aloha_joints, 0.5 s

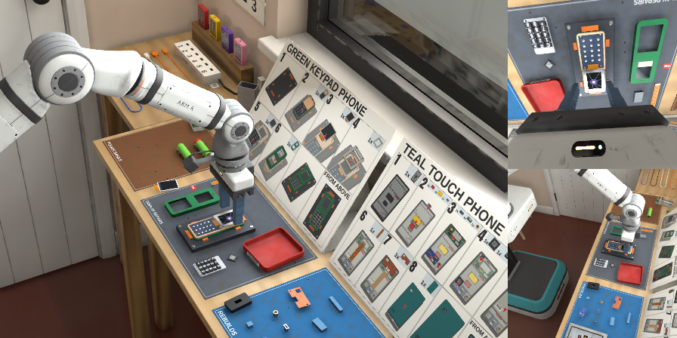R joints 0 52 77 0 52 1, 709 -5 48, -1 0 -100, 1 100 0, 51. Torso joints 483. Camera 126 -1155 1133, 39 70 -60, 88 -48 1
[0.007, 0.899, 1.340, -0.003, 0.914, 0.010, 0.46, 0.483]

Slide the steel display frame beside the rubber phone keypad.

[0.001, 0.915, 1.320, 0.000, 0.915, 0.013, 0.46, 0.483]
